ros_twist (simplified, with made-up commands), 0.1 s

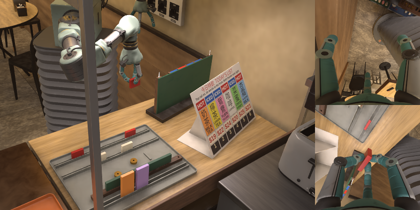R 344 -345 266, 7 0 -100, -72 69 -5, 12, tips 0 -17 146, 10 8 145, -11 7 145. L 299 261 288, 0 0 -100, 0 -100 0, 142, tips 0 82 147, 71 -41 147, -71 -41 147. Base. Camera 525 -1626 974, -5 84 -54, 100 9 5

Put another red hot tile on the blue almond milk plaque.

right_twist: {linear: {x: 0.126, y: 0.167, z: 0.114}, angular: {x: 0.00, y: -0.07, z: 0.09}}
right_gripper: {position: 0.000}
right_thumb: {thumb_x: 0.000, thumb_y: 0.000, thumb_z: 0.000}
right_index: {index_x: 0.000, index_y: 0.000, index_z: 0.000}
right_middle: {middle_x: 0.000, middle_y: 0.000, middle_z: 0.000}
left_twist: {linear: {x: 0.000, y: 0.000, z: 0.000}, angular: {x: 0.00, y: 0.00, z: 0.00}}
left_gripper: {position: 0.142}
left_thumb: {thumb_x: 0.000, thumb_y: 0.000, thumb_z: 0.000}
left_index: {index_x: 0.000, index_y: 0.000, index_z: 0.000}
left_middle: {middle_x: 0.000, middle_y: 0.000, middle_z: 0.000}
cmd_vel: {linear: {x: 0.000, y: 0.000}, angular: {z: 0.00}}
